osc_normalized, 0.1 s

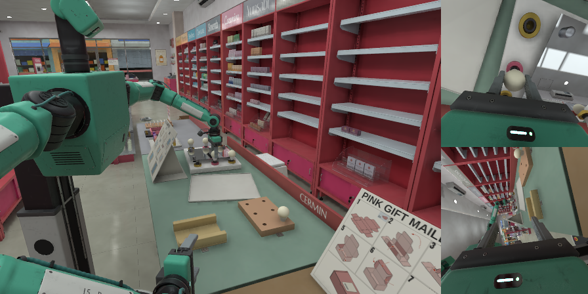R 412 -350 183, 22 96 -16, 0 -16 -99, 74. L 476 614 93, -1 0 -100, -30 95 0, 44. Base. Camera 465 -875 618, 3 95 -30, 100 -4 -2

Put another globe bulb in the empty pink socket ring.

[0.000, 0.000, 0.000, 0.000, 0.000, 0.000, -0.35, 0.000, 0.000, 0.000, 0.000, 0.000, 0.000, 0.29, 0.000, 0.000, 0.000]
